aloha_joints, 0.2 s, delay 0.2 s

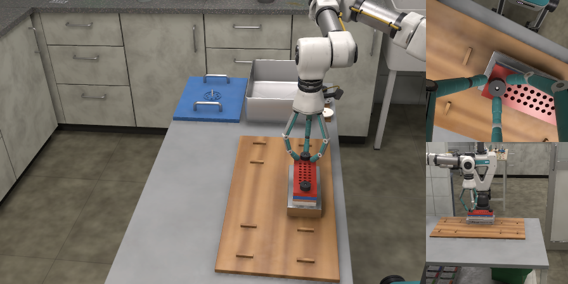R joints 113 43 -97 134 103 -85 13, 445 -92 100, 0 0 -100, 24 97 0, 32, tips 0 -23 199, 19 11 200, -19 11 200. Torso joints 283. Camera 659 1005 889, 2 -83 -56, -100 0 -4
[1.973, 0.753, -1.699, 2.330, 1.792, -1.480, 0.228, 0.18, 0.000, -0.023, 0.199, 0.019, 0.011, 0.200, -0.019, 0.011, 0.200, 0.283]

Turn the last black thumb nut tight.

[1.911, 0.759, -1.635, 2.334, 1.769, -1.526, -0.928, 0.18, 0.000, -0.022, 0.200, 0.019, 0.011, 0.200, -0.019, 0.011, 0.199, 0.283]
